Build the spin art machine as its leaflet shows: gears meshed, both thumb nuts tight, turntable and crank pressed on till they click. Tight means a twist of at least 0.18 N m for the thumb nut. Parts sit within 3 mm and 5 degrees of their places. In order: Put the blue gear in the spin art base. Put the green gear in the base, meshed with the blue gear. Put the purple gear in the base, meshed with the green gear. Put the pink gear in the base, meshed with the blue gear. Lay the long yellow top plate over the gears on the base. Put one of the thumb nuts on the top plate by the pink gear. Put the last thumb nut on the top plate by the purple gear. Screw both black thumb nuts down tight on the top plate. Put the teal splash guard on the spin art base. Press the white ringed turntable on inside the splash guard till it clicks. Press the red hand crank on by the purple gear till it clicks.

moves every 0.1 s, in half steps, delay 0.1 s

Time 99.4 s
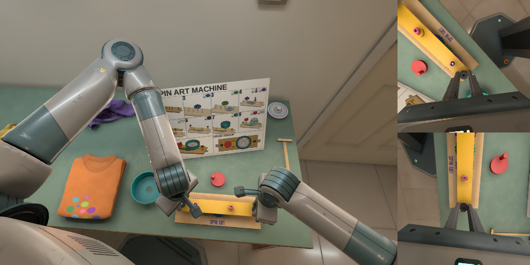C559 R541693288500600499531501595024e599622227 L478693294500600500426500432024e443600366

R497498500502640499500 L499498498498644501500e520446487
R497498500502640499500 L497498500500644500500
R498496501502640499500 L497498500500644500500e520446484
R498496501502638499500 L497498500500644500500
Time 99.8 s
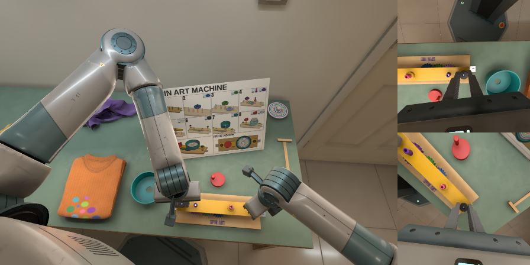C559 R541693288500600499589501545024e598626226 L478693294500600500400500507024e447592365

R498496501502638499500 L497498500500644500500
R498496501502638499500 L497498500500644500500e524448476
R498496501502640499500 L497498500500644500500
R498496501502640499500e493520498 L497498500500644500500
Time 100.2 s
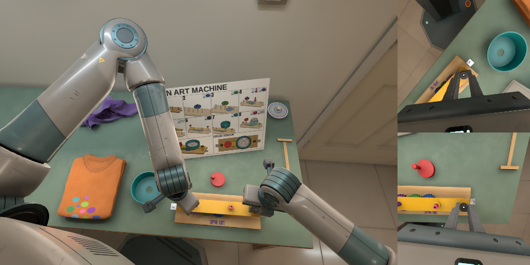C559 R541693288500600500595500470024e597631225 L478693294500600500436500577024e450584362

R498496501502640499500 L497498500500644500500
R498496501502640499500 L497498500500644500500
R500496500502640499500 L497498500500644500500e527448466
R500496500502640499500 L497498500500644500500
